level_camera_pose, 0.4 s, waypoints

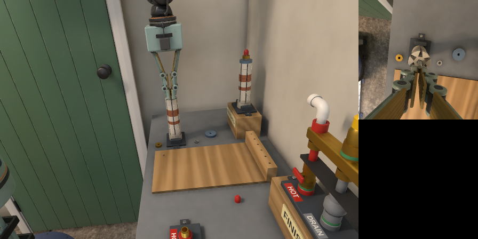R -59 307 811, 0 100 0, 100 0 5, 3. Base. Camera 534, -4 46 89, 100 9 0
R485577453500600500600500505003 B500500500

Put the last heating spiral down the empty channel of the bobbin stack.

R485578453501600499600499505013
